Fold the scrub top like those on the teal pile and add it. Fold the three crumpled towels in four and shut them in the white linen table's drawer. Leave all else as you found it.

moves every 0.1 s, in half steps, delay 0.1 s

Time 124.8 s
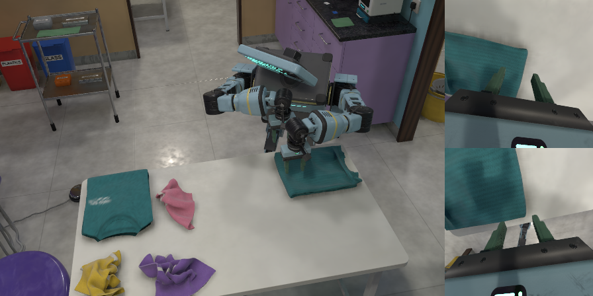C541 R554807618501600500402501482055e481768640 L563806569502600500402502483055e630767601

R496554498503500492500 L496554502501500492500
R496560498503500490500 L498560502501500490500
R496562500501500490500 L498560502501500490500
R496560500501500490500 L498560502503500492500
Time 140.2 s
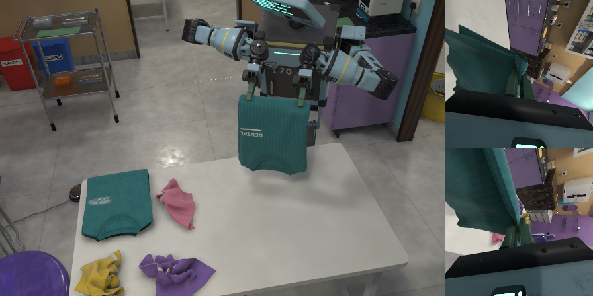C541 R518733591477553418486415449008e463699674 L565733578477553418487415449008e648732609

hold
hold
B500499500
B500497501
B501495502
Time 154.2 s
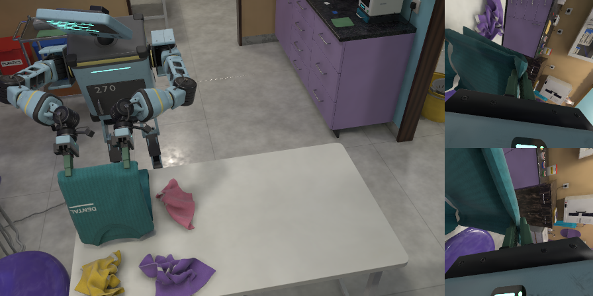C541 R362750512514553417509415447008e289716598 L410750519514553416509415448008e452739621

R495538540 L495536542
R495538540 L495536542
R495540542 L495538542502500500500e517534509
R495538542 L495536540e513546511
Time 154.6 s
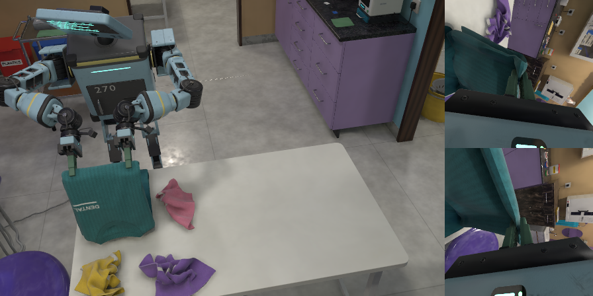C541 R361758520514553417509415447008e283718599 L409758529514553416509415448008e458744623

R493538540502500502500 L493538540e509554513
R493538540 L495538540e507554513
R495538540 L495538540502498500500e505556514
R495538540502500500500 L495538540e501556516
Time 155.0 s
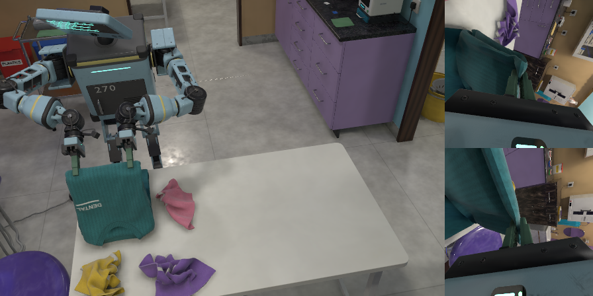C541 R359766529514554417509416447008e280721599 L407766537514553417509415447008e461755626

R495536540502500500500 L493536542502500500500e501556518
R493540540 L495538542e500556520
R493544542504502500500 L495540540502500502500e496558522
R495538540 L495536538502500502500e494554524
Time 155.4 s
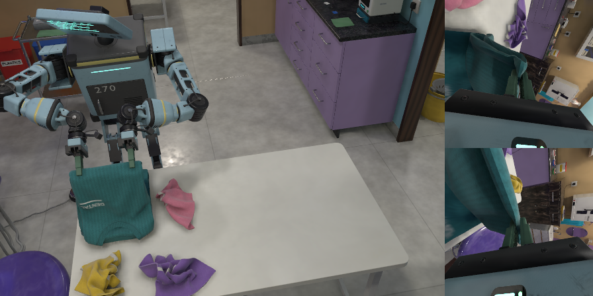C541 R358775538514555418509416446008e277724599 L406775546514555418509416446008e461767630

R495540540502500502500 L495538540e492554525
R495540540502500502500 L495540542502498500500e492554525
R495538540502500500500 L493540540502498500500e494544524
R493540540504500500500 L493538540504500500500e494544528
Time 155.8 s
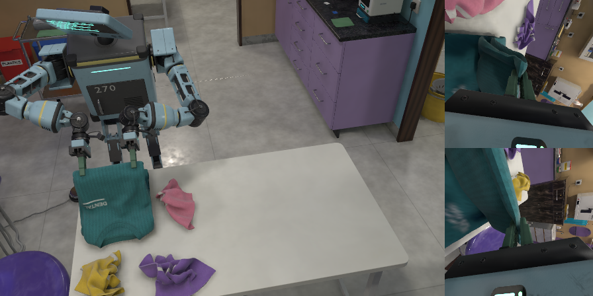C541 R356783546513556418509417445008e276728599 L404783554514556418509417445008e460779635

R493538538 L495536540e491546531
R495540540 L495540540e495542532
R495540542502500500500 L495540540502498500500e493542532
R495538540504500500500 L495538540e491544535
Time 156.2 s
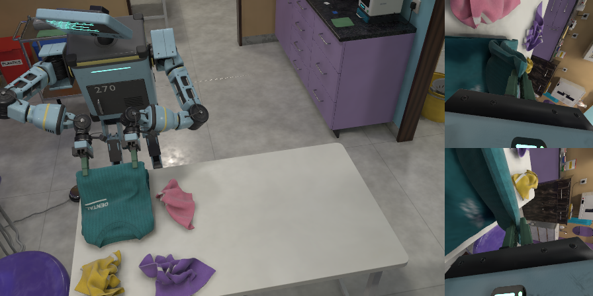C541 R355791555513558419509418443008e275732599 L403791563513558419509418443008e458788642

R493540540 L495540540504500500500e493540536
R495540540502500502500 L495538540e493538538
R495540540502500502500 L495540540e491542541
R495540538 L495540540502498500500e493538542
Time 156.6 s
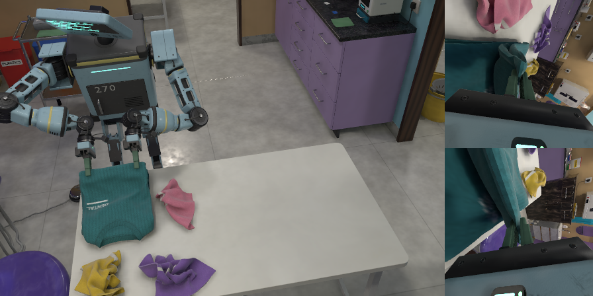C541 R354799562513559420509419442008e275737599 L402799570513559420509419442008e456797649

R495540540502500500500 L495538540e492536544
R495540540 L495538540502500500500e490536547
R495540540504500500500 L495540540
R495540540 L495538538502500502500
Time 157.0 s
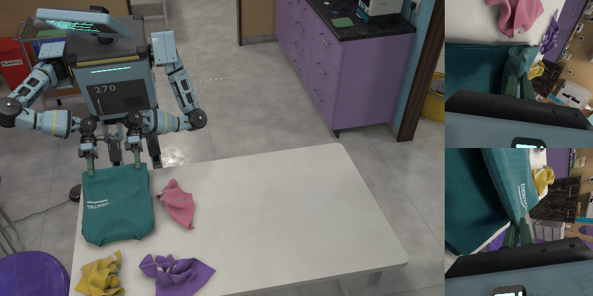C541 R352808572513560421510420441008e276743598 L400808580513560421510420441008e454805659

R495538538e510526499 L495538538e494524544
R493538538 L495538538502500500500e488530551
R493534534 L495532536e490524543
R495532534 L495530534e499514534
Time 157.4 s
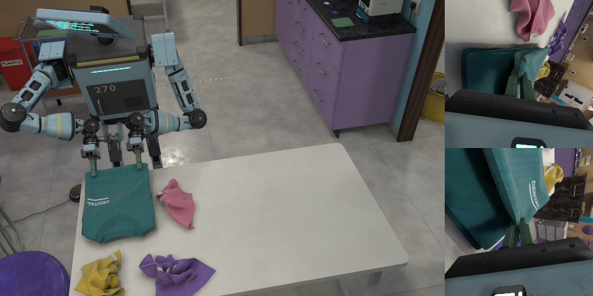C541 R351816580513561422510421440008e278749598 L399817588513561422510421440008e453810668

R495530532 L495530532
R495528532 L495530532
R496524526 L496524526
R496518520 L496516520e494510526
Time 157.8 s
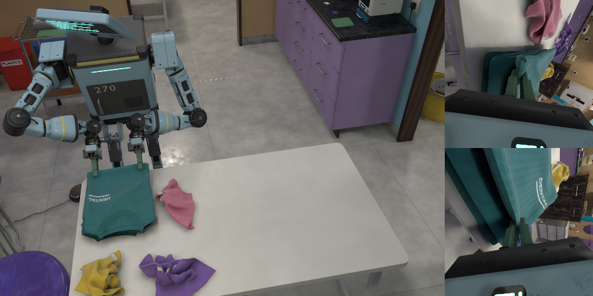C541 R350823587513561422510421439008e280756599 L398823595513561422510421440008e453813675

L499508510
hold
R500500500
hold
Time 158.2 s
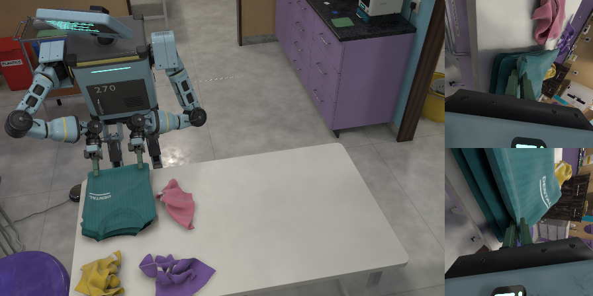C541 R349825589513561422510421440008e280758599 L397825597513561422510421440008e453814679

hold
R500504502 L500504502
R500508504 L500508504
R500508504 L500510504
R500504502500500502509 L500506502500500500509
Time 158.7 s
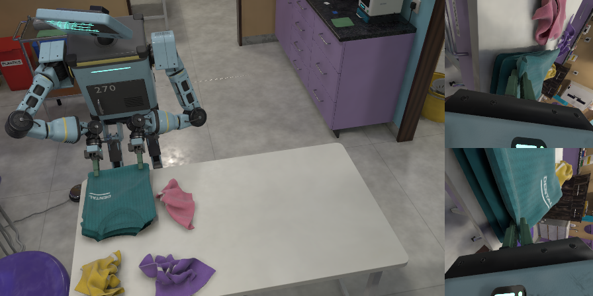C541 R349826590513561422510421440008e281759600 L397826598513561422510421440008e453815679

R500500500 L500500500
R500500498502498500514 L502496496502500500517
R500498496 L502494494
R498498496504500500506 L500498496502498500506
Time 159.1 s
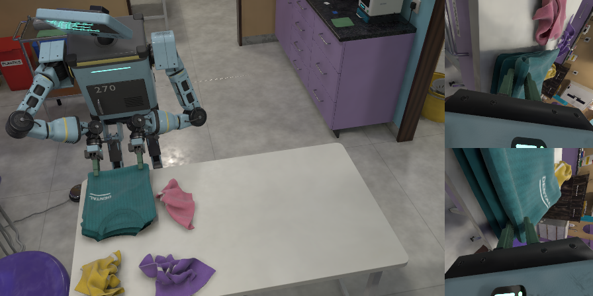C541 R349826589513561422510420440027e281759600 L397826597513561422510421440028e453814679

R498496502 L500494502502498500500
R497496512506500502500 L499494512506500500500
R496494522510500503500 L496492522508500503500
R496490530512500501500e500490498 L496490530510500503500
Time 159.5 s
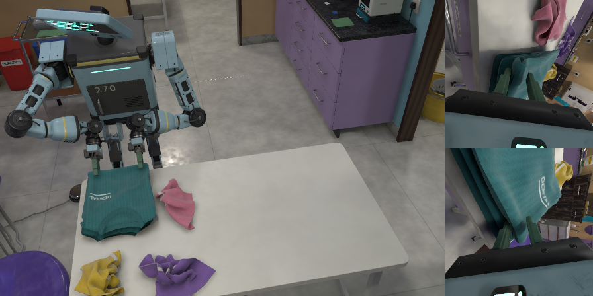C541 R349825590513563423510422438032e280758599 L397825598513563424510422438034e452815679

R495490532512500501500e500490498 L495490532512500501500e485508513
R495492532512500501500 L495492532512500501500e476512522
R495492532510500501500 L495492532512500501500e476510522
R495494532510500503500 L495494532512500501500e483508513
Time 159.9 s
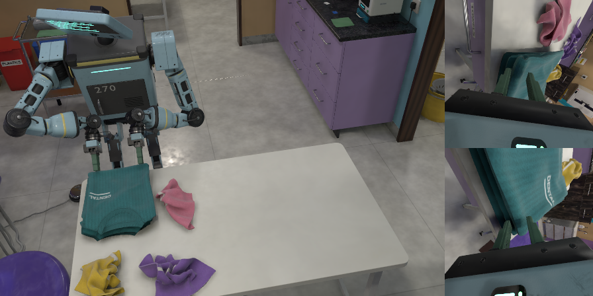C541 R348823597512569429511428432033e279756599 L396823605512569429511428432034e449816682

R498494526510500503500 L496494526508500501500e490504505
R499496518508500501500 L497496518506500500500e494502502
R499496510 L499496510
hold
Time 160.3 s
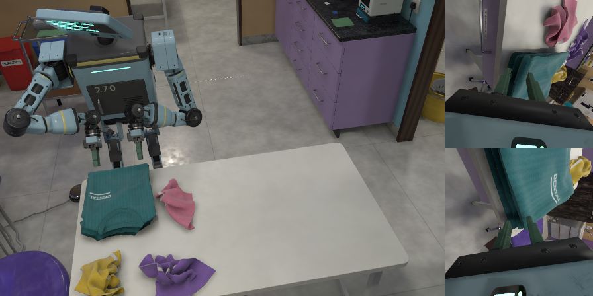C541 R347822602511574433513433427033e279756599 L395822610511573433512432428034e446818684

hold
hold
R500492496502504498504 L513490493500504496503
R503482492504508494510 L529478488501510490509
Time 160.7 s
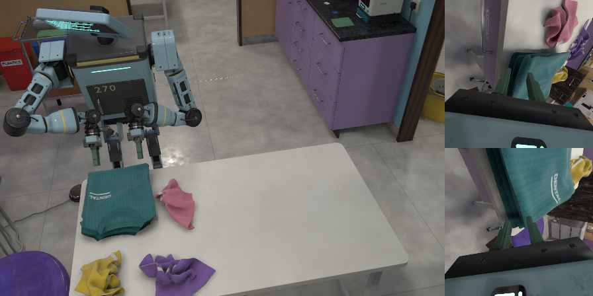C541 R347821603511574434512433427033e279756599 L395822611511574434511433427035e446818684

R505470490505510492500 L548462482503518486500
R505464488507512491507 L560454479504522480507e557472464
R505458486509514491500 L566450477504524478500e563464461
R505458486509516489507 L566450477504524478507e565462465
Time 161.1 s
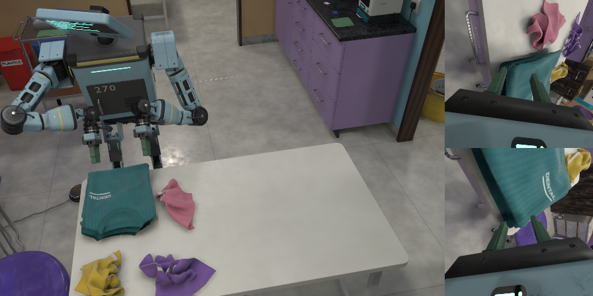C541 R348815600510577437502436423050e277753599 L406813607511574434493434425050e454814679

R505458486507516489500 L566448475504524478500e563458469
R505458486507514489506 L566448475504524478506e562454475
R507458487507514491500 L566448475504524478500e562452481
R507460487509516491506 L564452477504524478506e561450485
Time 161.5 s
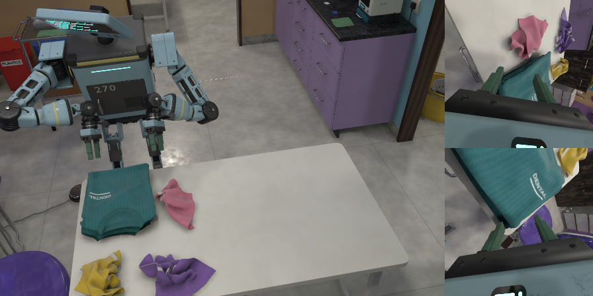C541 R349805598510580440489441420063e274748599 L420802602511574434470439427063e468805672

R509462489509518491500 L554460480505524482500e551454486
R511462491511522491504 L539468483509524487504
R514468497513524491500 L523480488513524489500
R516470499513526491503 L511488491515522491504
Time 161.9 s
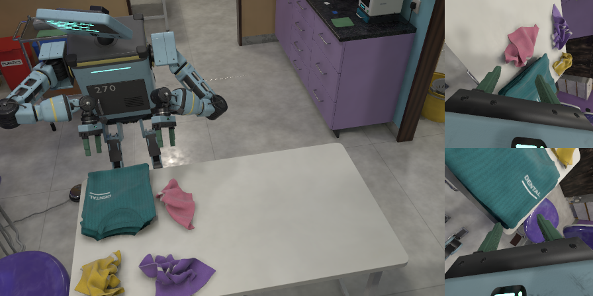C541 R351797596507584446473449418073e275744599 L431794599509577436450448431073e479795669

R518472499513530493500 L505494492517522493500e522466482
R518472499515530493505 L504494494518522495504e530452480
R518472499515528493500e527484492 L506494495518522495500e532448480
R518472499513528493504e525474492 L506494495519522493504e528450480
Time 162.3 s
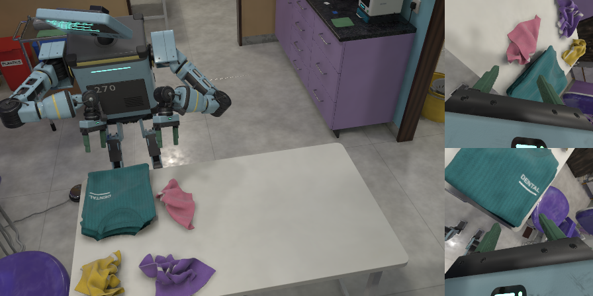C541 R355791596501589454453460421081e280742597 L432792597503584446436459434081e484787665

R518470499513528493500e525472494 L506494495519522493500e524450482
R518470499515528493503e522470496 L506492495516522495504e519454484
R520472500515530493500e520474496 L506492495516522495500e513464483
R520472500515530493505e520474496 L506492495519524493504e508466481
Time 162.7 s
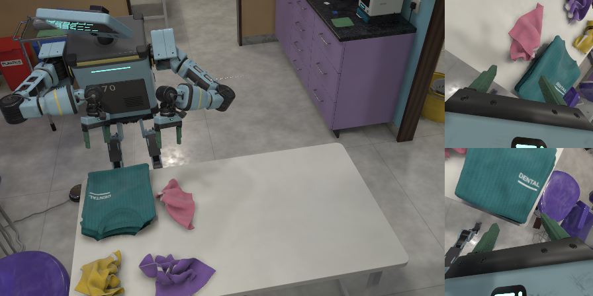C541 R359785596496593464436470429088e285737596 L433790596498590457425471441089e489777662

R518472501513528493500e516474497 L506492495519524493500e510460481
R520470502513528491504e516472499 L506492495517522493504e509456483
R520472502515528491500e514478499 L508494495516522495500e507458483
R520470500515528493503 L508492495518522495504e505458482
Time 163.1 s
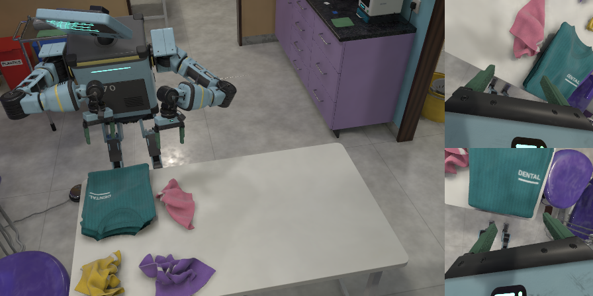C541 R362780596495596473422479441097e289731595 L435789595496595468415480450097e491768657

R520472500515528493500 L508494497519522493500e502460480
R520468500513528493505 L508490495517522493504e500458480
R520472502513528493500 L508492495517522493500e498462480
R520470502515530493504e514482501 L508490495519522493504e496462480
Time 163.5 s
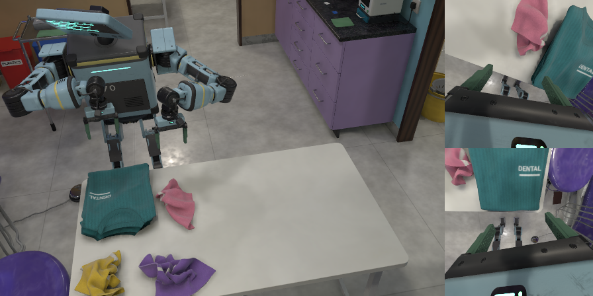C541 R367773596495599486409490459105e293728595 L437787594496599483407491465105e492759653

R520472500515530493500e512480501 L508490495519522493500e494462479
R520472500513528493500 L508490495516520495500e493462481
R518478501511522493500 L506494496514518495500e495472486
R512482499508516495500 L506494498510512497500
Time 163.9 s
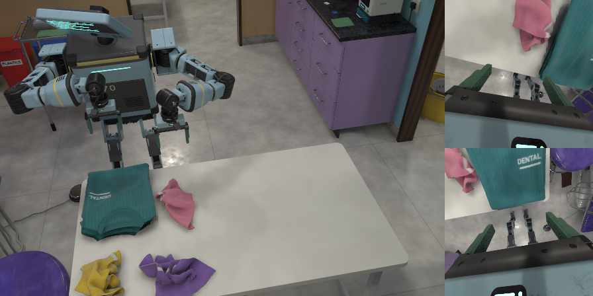C541 R371766597498600497402498478109e296725596 L439785593499600497402498479109e490751649

R506492498 L502498498504506498500
R502496500
L500500500
hold
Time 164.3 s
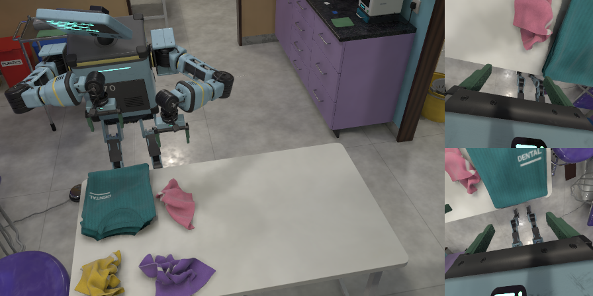C541 R373765597500600500401500483109e297724596 L439785593500600500401500483109e489749647

hold
B503503504
B508509510
B514516518
B520522525
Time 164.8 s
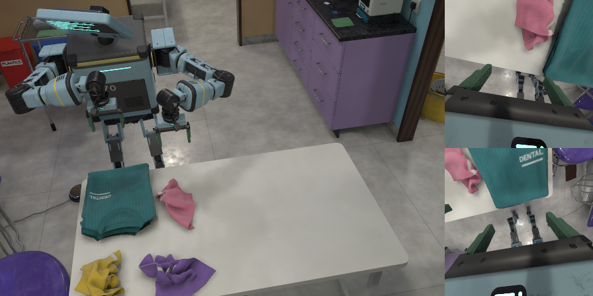C541 R375764596500600500402500482109e300724594 L441784593500600500402500482109e492749648

B524527531
B527531535
B530535539
B531537541
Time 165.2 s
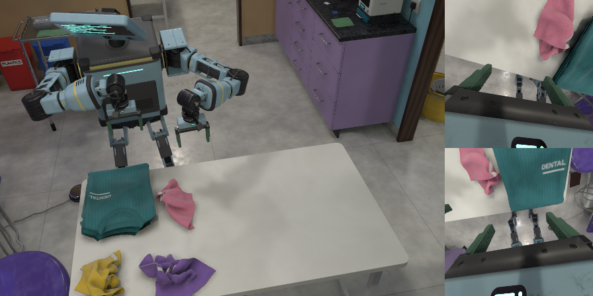C541 R397765590500600500404500473109e322724581 L464785593500600500404500474109e509749652

B532537542
B531536541
B529534538
B526531535
